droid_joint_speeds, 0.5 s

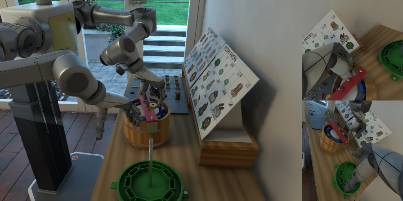R joints -11 90 12 131 98 -55 -11, 461 -409 1056, 0 0 -100, 68 73 0, 104, tips 9 -10 133, 25 112 135, 6 113 135, -11 113 131. L joints 95 6 -85 97 56 -94 116, 549 -224 1039, 0 1 -100, -100 -9 0, 10, tips 16 -34 134, 17 -70 135, 7 -49 68, -11 -46 60. Torso joints 771. Base. Camera 637 -931 1463, -11 86 -50, 99 14 2

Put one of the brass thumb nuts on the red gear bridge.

[0.01, -0.03, -0.02, 0.00, -0.03, -0.01, 0.00, 0.00, 0.000, 0.000, 0.000, 0.000, 0.000, 0.000, 0.000, 0.000, 0.000, 0.000, 0.000, 0.000, -0.08, -0.04, -0.09, -0.04, -0.09, 0.04, 0.04, 1.00, -0.002, 0.007, 0.004, 0.000, -0.009, 0.004, 0.000, 0.000, 0.000, 0.000, 0.000, 0.000, 0.011, 0.000, 0.000, 0.000]
